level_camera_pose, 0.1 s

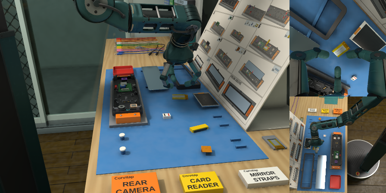R 105 325 808, 1 100 3, 23 3 -97, 48, tips 0 -33 137, 28 16 137, -28 16 137. Base. Camera 370, -1 41 91, 100 2 0
R526581452501600503523503403048t500500500i500500500m500500500 B500500500

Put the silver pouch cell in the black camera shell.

R526582451498600500497500400049
